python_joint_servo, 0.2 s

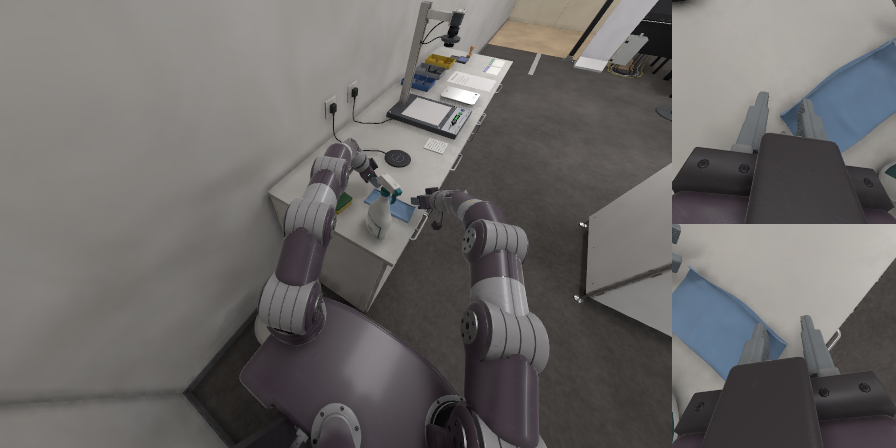R joints -19 72 0 54 -122 -23 104, 687 111 50, 47 51 -72, 74 -67 0, 37. L joints 21 66 17 37 42 51 -87, 684 303 50, 43 -39 -81, -67 -74 0, 34. Torso joints 711. Camera 6 44 726, 48 33 -82, 57 -82 0
right.servo_j([-0.340, 1.263, -0.002, 0.949, -2.136, -0.401, 1.809])
right.gripper.move(0.037)
left.servo_j([0.366, 1.148, 0.292, 0.639, 0.735, 0.893, -1.527])
left.gripper.move(0.034)
torso.move(0.711)

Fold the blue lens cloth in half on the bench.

right.servo_j([-0.318, 1.144, 0.028, 1.052, -2.101, -0.412, 1.753])
right.gripper.move(0.054)
left.servo_j([0.383, 1.004, 0.350, 0.741, 0.741, 0.837, -1.476])
left.gripper.move(0.054)
